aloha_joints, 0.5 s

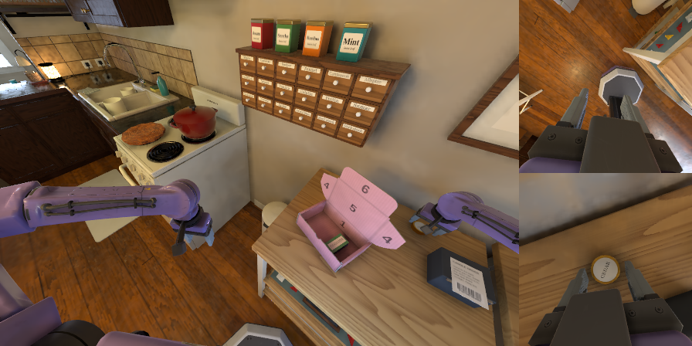R joints 103 64 48 67 -71 -59 61, 572 -591 37, 25 -22 -94, -65 -76 1, 68. L joints 136 65 39 136 -58 -86 87, 359 232 132, 0 0 -100, -1 -100 0, 60. Torso joints 781. Base. Camera 132 11 662, 72 10 -69, 13 -99 0
[2.366, 1.130, 0.689, 2.382, -1.021, -1.493, 1.515, 0.64, 1.794, 1.122, 0.836, 1.169, -1.243, -1.027, 1.066, 0.72, 0.781, 0.000, 0.000, 0.000]

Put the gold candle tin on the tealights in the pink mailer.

[2.365, 1.130, 0.689, 2.382, -1.020, -1.493, 1.515, 0.64, 1.721, 1.072, 0.840, 1.085, -1.201, -0.964, 1.008, 0.64, 0.781, 0.000, 0.000, 0.000]
